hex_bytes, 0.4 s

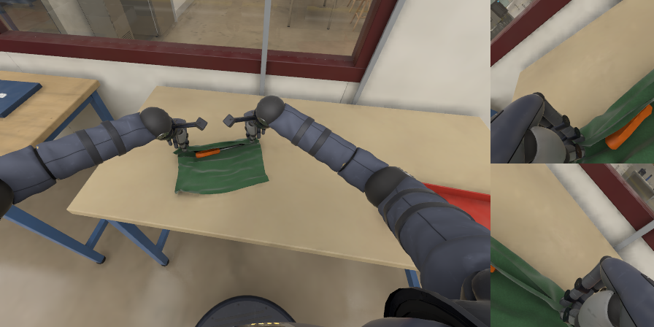R 20 534 531, -1 100 2, -25 -2 97, 0, tips 15 38 125, 22 50 126, 5 49 125, -12 47 122, -28 49 109. L -201 534 494, 0 100 2, 7 2 -100, 0, tips 15 -36 126, 22 -49 125, 4 -48 126, -12 -47 121, -28 -49 109. Base. Camera 586, 0 79 62, 100 0 0

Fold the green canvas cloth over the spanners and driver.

81A6CF887800800800FFF80080080080080080080080080080080080080080080082494487C800800800FFF800800800800800800800800800800800800800800800800800800
